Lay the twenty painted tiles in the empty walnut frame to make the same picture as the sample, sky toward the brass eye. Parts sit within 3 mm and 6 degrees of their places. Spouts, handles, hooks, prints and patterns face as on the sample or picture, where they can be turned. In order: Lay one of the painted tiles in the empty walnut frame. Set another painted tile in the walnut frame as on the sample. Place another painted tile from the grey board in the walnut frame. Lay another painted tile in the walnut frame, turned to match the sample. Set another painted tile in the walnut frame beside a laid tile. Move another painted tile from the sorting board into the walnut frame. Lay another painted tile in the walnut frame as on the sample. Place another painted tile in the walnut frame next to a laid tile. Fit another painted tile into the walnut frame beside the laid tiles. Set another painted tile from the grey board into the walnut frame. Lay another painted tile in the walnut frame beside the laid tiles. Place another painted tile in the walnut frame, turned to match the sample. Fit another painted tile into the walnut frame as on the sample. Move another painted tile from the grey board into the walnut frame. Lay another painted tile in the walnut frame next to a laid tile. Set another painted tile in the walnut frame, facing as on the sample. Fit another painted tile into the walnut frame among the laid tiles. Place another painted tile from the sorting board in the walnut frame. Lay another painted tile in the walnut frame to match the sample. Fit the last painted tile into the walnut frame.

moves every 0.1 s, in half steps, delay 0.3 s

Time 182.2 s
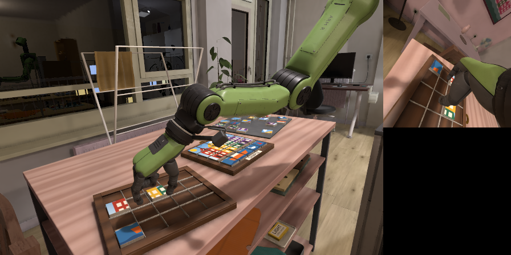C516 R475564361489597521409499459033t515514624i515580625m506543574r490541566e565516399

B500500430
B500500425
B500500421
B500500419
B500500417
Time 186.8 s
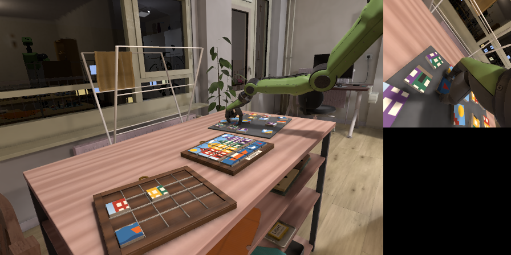C516 R554575527513597518420500560024t515519624i515575625m506543570r490541562e628516465

Rt500511498m500500497r500501497
R500502500
hold
Rm500501498r500501499
hold
hold
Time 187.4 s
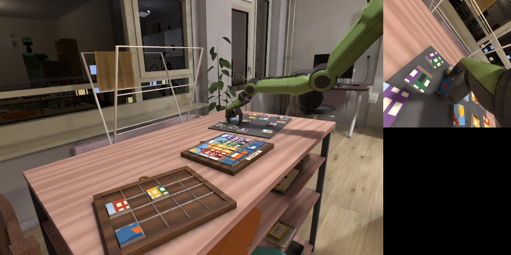C516 R554575527513597518420500560024t515519624i515574625m507543565r490542557e628516465

R500490500
R500480500
R500464494502500500500
R501454482502498500500
R499458456500492498500
R501472428498488496500
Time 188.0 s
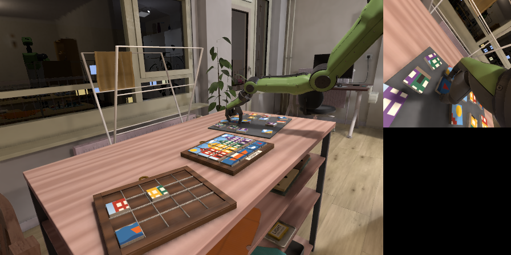C516 R554571527513597518420500560025t515519624i515574625m507544563r490543556e629517465

R505484403496484496500
R512490393494482494500
R520496394494482494500
R525500404494484494500
R523504428494488496500
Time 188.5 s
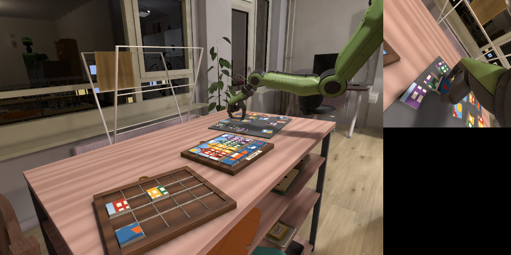C516 R556564504514597517413504549025t515519624i515574625m507544563r490543556e636523456

R515504453496494498500
R506502477
R499500492498500498500
R498500498
hold
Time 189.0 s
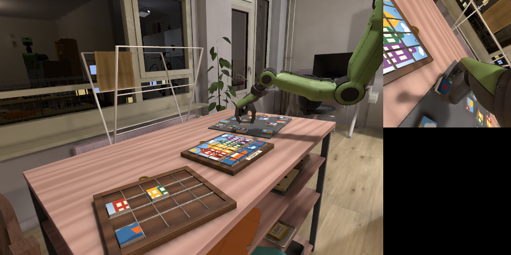C516 R560564491515598515410507542025t515519624i515574625m507544563r490543556e642528447

hold
B500500505
B500500513
B500500524
B500500534
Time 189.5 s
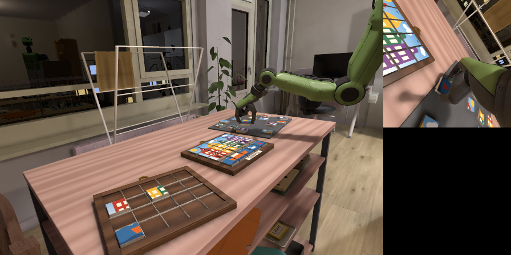C516 R560564490515598515410508542025t515519624i515574625m507544563r490543556e641528447

R498500498 B500500543
B500500552
R498498498 B500500559
R498498500500498500500 B500500566
B500500571
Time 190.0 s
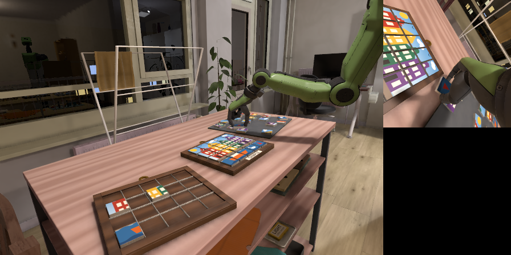C516 R546564477513598516405508529025t515519624i515574625m507544563r490543556e632528445

R500500498 B500500576
B500500580
B500500582
B500500583
B500500583
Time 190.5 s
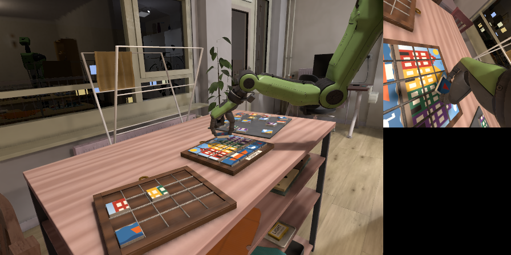C516 R523564445508598519400508503025t515519624i515574625m507544563r490543556e615528436

B500500582
B500500579
B500500576
B500500571
B500500565
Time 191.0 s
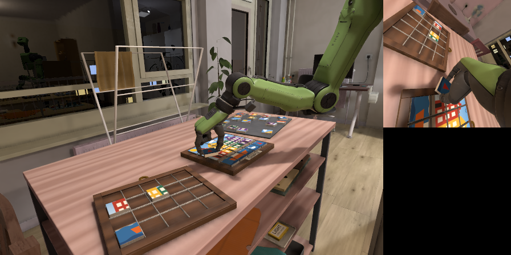C516 R509564403502598521404508473025t515519624i515574625m507544563r490543556e600528422

B500500557
B500500550
R500500502 B500500541
B500500532
B500500522
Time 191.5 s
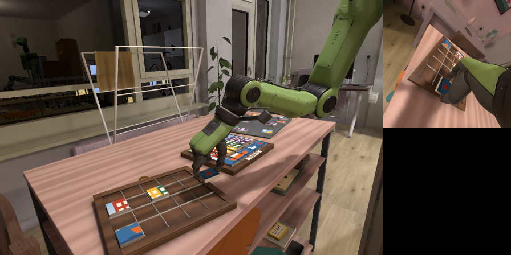C516 R508564369497598521413508452025t515519624i515574625m507544563r490543556e591528409

B500500512
R500498502
hold
hold
R500500500500500500500
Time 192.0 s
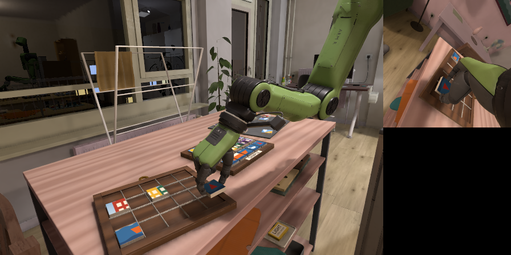C516 R509564359496598521417508445025t515519624i515574625m507544563r490543556e589528404

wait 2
R498502502
R498506506500502500500
R497514508500504500500
R497522508
R498526504
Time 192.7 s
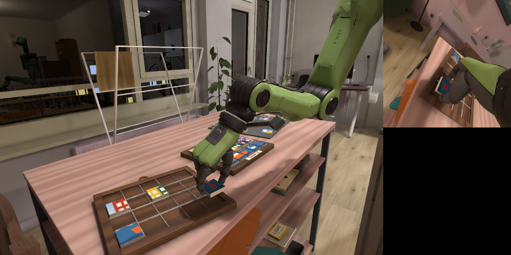C516 R508565360496598521416508446025t515519624i515574625m507544563r490543556e589527405

R500528502498500500500
R502522500
R502514500
hold
R500502500
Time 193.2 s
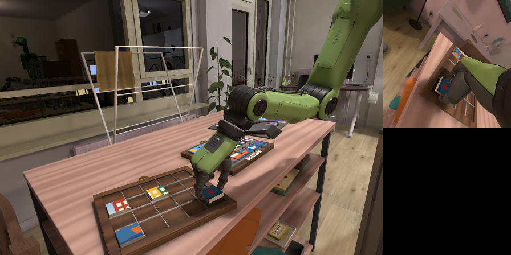C516 R508571361496598521415508447025t515519624i515574625m507544563r490543556e590528406

hold
hold
hold
R500498498
hold
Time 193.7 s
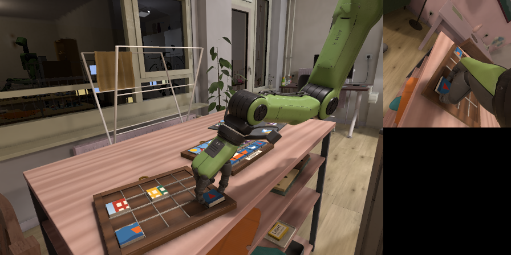C516 R508572361496598520415508447025t515519624i515574625m507544563r490543556e590528406

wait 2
R500500500t500506499i501495499
Rt500499500i500499500
Rt500498500i500501500
Rt500497500i500503500
Rt500497500i500504500
Rt500496500i500504500m500499503r500499502
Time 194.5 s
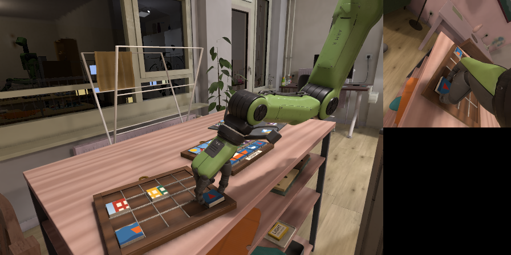C516 R508572361496598520416508447027t515517624i515575625m507544563r490543556e590528406

Rm500500506r500499505
Rm500500506r500499505
Rm500500506r500499506
Rm500500505r500499505
hold
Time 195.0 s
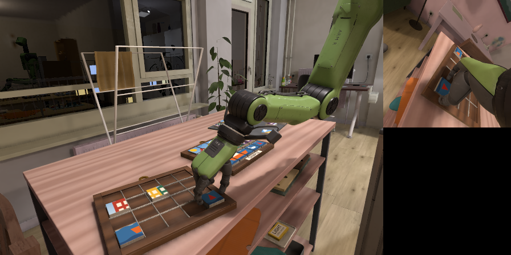C516 R508572361496598520416508447033t514513624i515580625m507544567r490541560e590528406

Rm500500502
Rr500500501
R500496500
R500486500
R496474498502502500500
R488464499
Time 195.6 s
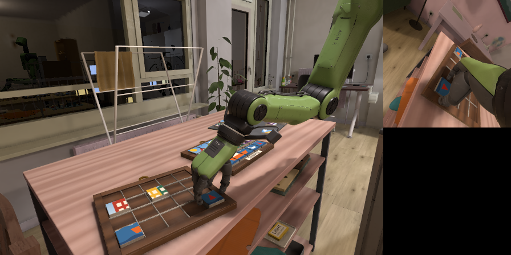C516 R508572361496598520416508447034t514513624i515580625m507544574r490540566e590528406

R468464500502504502500
R440474500500506504500
R414486502500508506500
R396494508500510506500
R389496514500512506500
